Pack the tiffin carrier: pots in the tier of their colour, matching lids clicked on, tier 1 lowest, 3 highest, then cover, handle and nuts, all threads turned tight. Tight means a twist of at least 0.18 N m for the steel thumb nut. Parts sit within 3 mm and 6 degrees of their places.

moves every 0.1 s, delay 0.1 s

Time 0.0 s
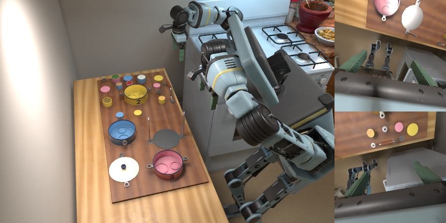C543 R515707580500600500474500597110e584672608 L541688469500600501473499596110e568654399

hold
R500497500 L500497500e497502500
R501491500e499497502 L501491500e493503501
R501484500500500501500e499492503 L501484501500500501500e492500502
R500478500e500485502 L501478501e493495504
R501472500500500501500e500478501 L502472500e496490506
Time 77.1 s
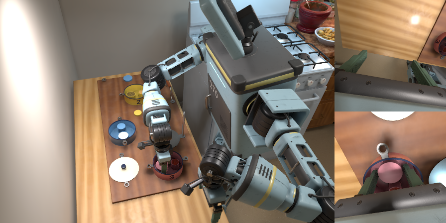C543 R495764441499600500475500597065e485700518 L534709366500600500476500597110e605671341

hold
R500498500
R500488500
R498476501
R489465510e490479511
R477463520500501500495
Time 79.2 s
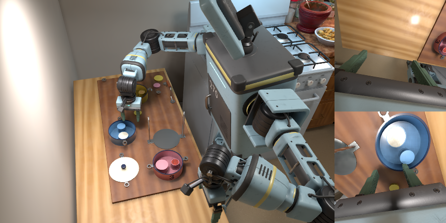C543 R457752505500600500400500490060e483684579 L534709366500600500476500597110e605671341

R507505538500456501500e516495532
R508506543500458501500
R508510545500464500500
R506513535500477500500
R505515521500490500500
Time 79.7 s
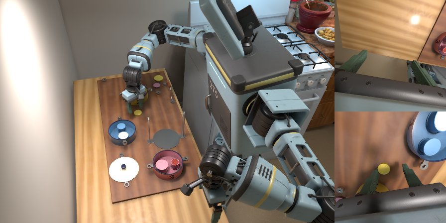C543 R460756528500600500433500426060e494683597 L534709366500600500476500597110e605671341

R502510510
hold
R500501500
hold
hold
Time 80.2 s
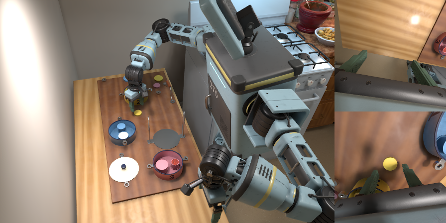C543 R461759532500600500437500422060e495684598 L534709366500600500476500597110e605671341

hold
R500508499
R500516498
R500520499
R499518499500499500500
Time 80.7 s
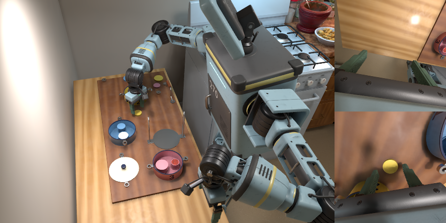C543 R461766532500600500437500422060e495686597 L534709366500600500476500597110e605671341

R500515500
R500510500500500500500
R500505500
hold
R500501500500500500473
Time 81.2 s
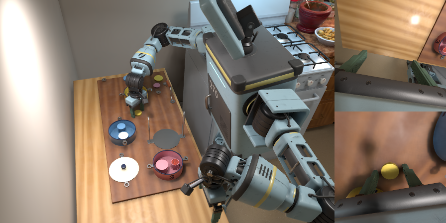C543 R461770532500600500437500422059e494689596 L534709366500600500476500597110e605671341

hold
hold
hold
hold
hold
R500489500500500500490
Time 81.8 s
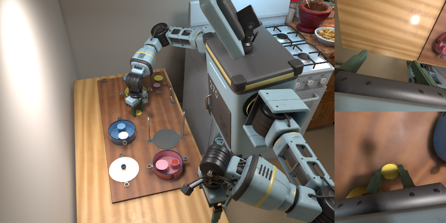C543 R461769532501600501437501422041e494689596 L534709366500600500476500597110e605671341

R500475501
R501460506e506480511
R503454515500496500500e511477517
R506466528500483500500e520482524
R510486539500469500500e528490528
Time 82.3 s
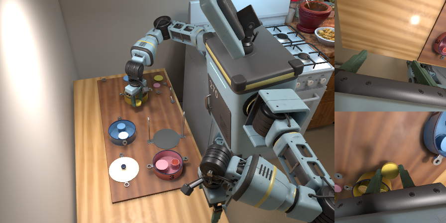C543 R462751538500600500446500416041e499680604 L534709366500600500476500597110e605671341

R510497542500461500500e531493528
R510504541500458500500e530495524
R510508540500458500500
R509507540500461501500
R508507535500474501500
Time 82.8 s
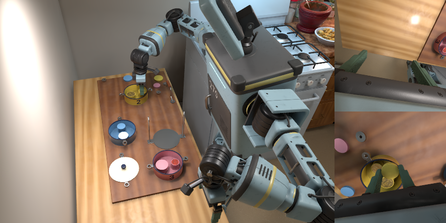C543 R468753563500600500523500403041e516677617 L534709366500600500476500597110e605671341

R506505526500488500500
R503503514
R501501505500499500500
hold
hold
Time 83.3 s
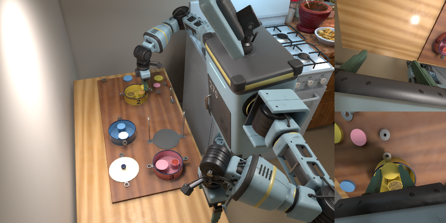C543 R469754569500600500529500404041e522677620 L534709366500600500476500597110e605671341

R495501498
R490502497501500500500
R490504498
R493506499
R496508499501500500500
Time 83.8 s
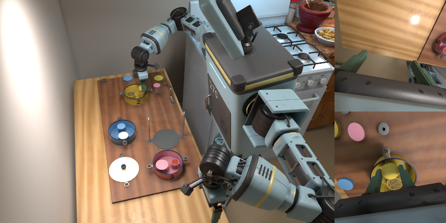C543 R465756568500600501529501404041e518677618 L534709366500600500476500597110e605671341

R497509499
R498510500
R500510500
R500509500
R500509500
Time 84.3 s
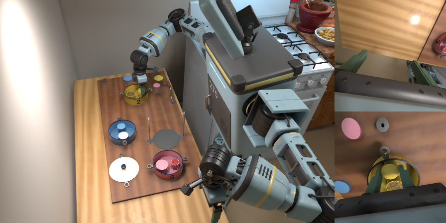C543 R464761568500600502529502404041e516679617 L534709366500600500476500597110e605671341

R500509500
R500509500
R500510500
R500513500
R500514500
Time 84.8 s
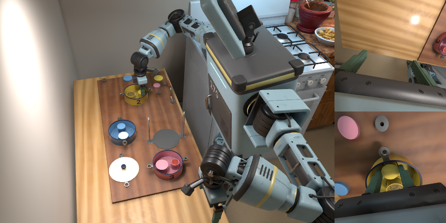C543 R464763568499600502529502404042e516680617 L534709366500600500476500597110e605671341

R501511500
R501505500
R501499500
R501494500
R500490500
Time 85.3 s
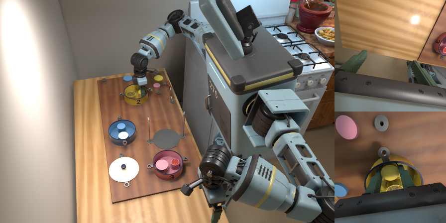C543 R464763568500600502529502404041e516680617 L534709366500600500476500597110e604671341

R500492500
hold
hold
hold
R500506500
R500511500
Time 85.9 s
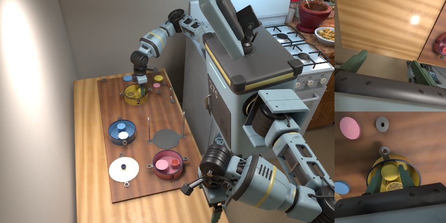C543 R464762568500600502529502404041e516680617 L534709366500600500476500597110e605671341

R500509500
R500503500500500500510
hold
hold
hold
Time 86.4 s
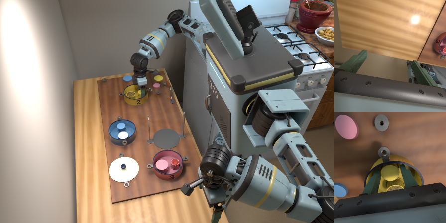C543 R464764568500600502529502404051e515680617 L534709366500600500476500597110e605671341

R500498500
R500488500
R501477502500501500500
R507473509500507500500
R514476515500515500500
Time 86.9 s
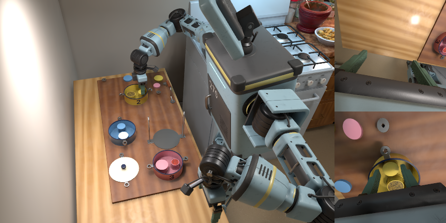C543 R466755570500600502522502402051e519678619 L534709366500600500476500597110e605671341

R516487516500527499500
R513497514500538500509
R511502512500543500500
R510503511499543500500
R510504511499543500500
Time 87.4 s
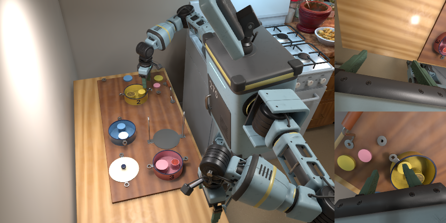C543 R473754578500600501451501413060e529675624 L534709366500600500476500597110e605671341

R510504511500543499500
R510504510500543499500
R510505510500544500500
R510505510500544500500
R510505510499543500500
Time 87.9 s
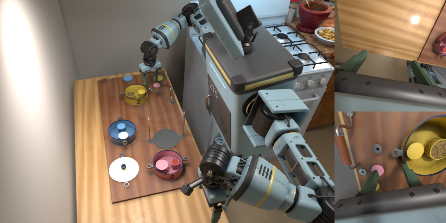C543 R478756583500600500403500477060e536674626 L534709366500600500476500597110e605671341

R511505511499543499500
R512505512500541499500e515500503 Le500499500
R513506514500531499500
R513506514500519500500
R510505510500509500500
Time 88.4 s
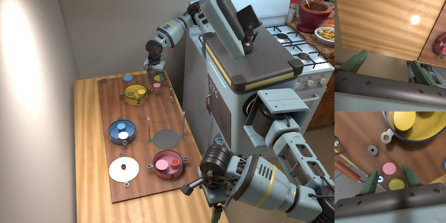C543 R485759591500600500406500533060e544673628 L534709366500600500476500597110e605671341

hold
hold
hold
R499508501
R499516502
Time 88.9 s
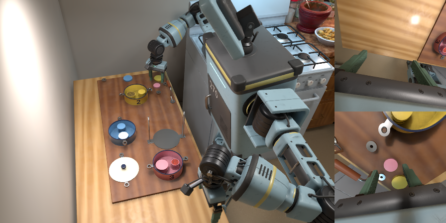C543 R485762591500600500406500533060e545673628 L534709366500600500476500597110e605671341

R500519501
R500519501
R500515500
R500510500
R500505500500501500500
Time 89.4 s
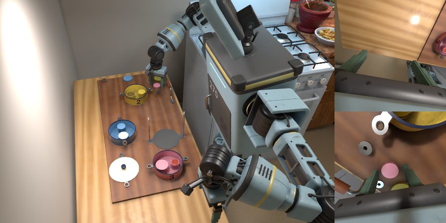C543 R485769592500600500406500533060e540674627 L534709366500600500476500597110e605671341

R500502500
hold
R500501500500500499474
hold
hold
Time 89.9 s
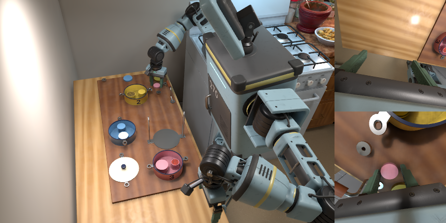C543 R485769592500600500406500534041e540674627 L534709366500600500476500597110e605671341

hold
hold
hold
R501501499500500500490
hold
hold
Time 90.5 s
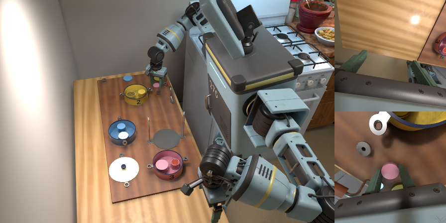C543 R485769591500600501406500534041e540674627 L534709366500600500476500597110e605671341

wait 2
R500489500
R500476498
R501465485500498500500
R503463469500496499500
R503474454500489499500
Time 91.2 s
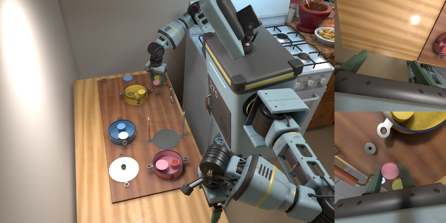C543 R485758587500600500405500532041e543672627 L534709366500600500476500597110e605671341

R503487443500481500500
R504495438500472500500
R505497438499464500500
R505498438499460500500e448509478
R506498438499458500500e444507470
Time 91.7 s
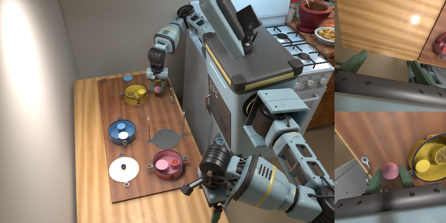C543 R488752551500600500403500476041e519678619 L534709366500600500476500597110e605671341

R508497439500457500500
R510498440500456500500
R511498439499457500500
R512498439499457500500e452505445
R512498440499457500500e457502440
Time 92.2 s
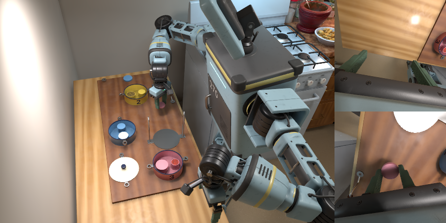C543 R494751517500600500453501412041e491682593 L534709366500600500476500597110e605670341

R513498440499458500500
R515498440499461500500
R516497440499466501500
R517498441499475500500
R517498440499484500500
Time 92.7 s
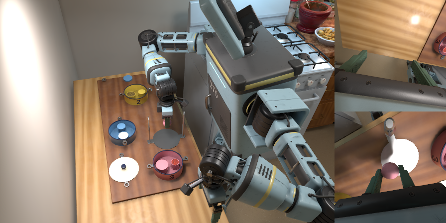C543 R502750487500600500515500401041e477684556 L534709366500600500476500597110e605670341

R516498440499492500500e497501434
R516498440
R516501441
R516504446500500500500
R511510462
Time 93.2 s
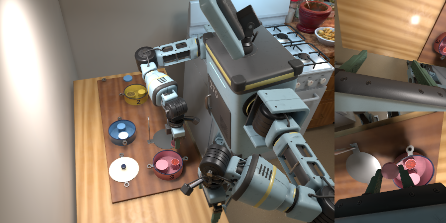C543 R512750455501600500525500403041e480686521 L534709366500600500476500597110e605671341

R506515479
R502511492
hold
hold
hold
